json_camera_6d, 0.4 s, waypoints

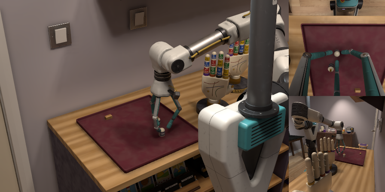R 65 113 1477, 1 87 49, -100 4 -6, 35, tips 0 -24 200, 21 12 199, -21 12 199. Base. Camera 873, -1 -87 -49
{"arm": {"position": [0.065, 0.113, 1.477], "rotation": [0.072, 0.492, -0.868, -0.997, 0.043, -0.058], "gripper": 0.035, "thumb": [0.000, -0.024, 0.200], "index": [0.021, 0.012, 0.199], "middle": [-0.021, 0.012, 0.199]}, "base": [0.000, 0.000, 0.000]}

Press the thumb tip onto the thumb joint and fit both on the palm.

{"arm": {"position": [0.066, 0.129, 1.485], "rotation": [0.072, 0.492, -0.867, -0.997, 0.043, -0.059], "gripper": 0.036, "thumb": [0.000, -0.024, 0.200], "index": [0.021, 0.012, 0.199], "middle": [-0.021, 0.012, 0.199]}, "base": [0.000, 0.000, 0.000]}
